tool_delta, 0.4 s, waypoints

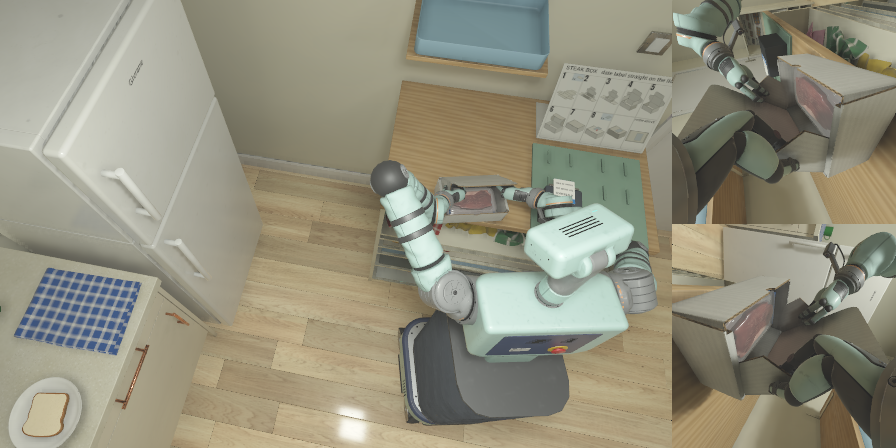R 547 1241 746, -2 58 82, -100 -6 1, 1, tips 11 27 103, 17 36 103, 4 44 101. L 368 1242 740, -3 58 82, -100 6 -7, 0, tips 11 -26 103, 17 -35 103, 4 -43 101. Base. Camera 2250, -1 90 44, 100 1 0

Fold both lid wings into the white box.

R501500503500500499505t500497500i499503501m500503500 L500499503500500501499t504477491i497516490m500500500 B500500500
